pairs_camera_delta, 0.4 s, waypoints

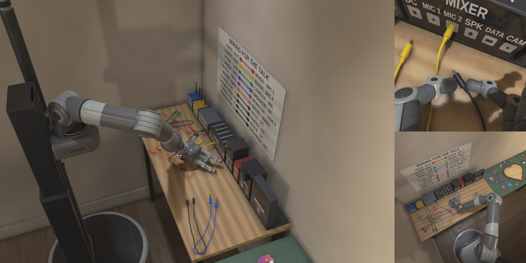R 38 136 1982, 61 30 73, 61 41 -68, 14, tips 0 -17 158, 30 122 160, 0 20 160, -30 125 156. Base. Camera 1382, -1 -77 -64

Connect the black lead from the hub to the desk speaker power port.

position x=+2 y=+3 z=+0 rotation rx=-0.4 ry=+0.3 rz=-0.3 grip=-5 thumb thumb_x=+0 thumb_y=+4 thumb_z=+0 index index_x=+0 index_y=+3 index_z=-3 middle middle_x=+0 middle_y=+0 middle_z=+0 ring ring_x=+0 ring_y=-1 ring_z=+1 | base forward=+0 left=+0 turn_left=+0.0
